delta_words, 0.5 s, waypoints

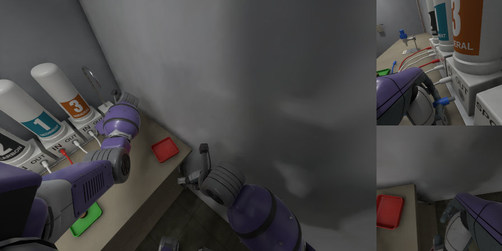R -11 501 154, -76 64 10, 63 71 31, 15, tips 17 26 106, 17 68 107, 7 43 74, -10 40 66. L -391 560 400, -36 91 20, 62 7 78, 2, tips 18 -34 106, 19 -56 108, 7 -45 62, -10 -43 56. Base. Head 14 52. Camera 589, 0 79 61, 100 0 0

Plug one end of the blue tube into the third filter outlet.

R right 0 open 1t499500500i500500500m500500499r500500500 L left 15 up 2 away 11 ccw 1 close 1t502486493i503515491m500500500r500500500 B500500499 E499499
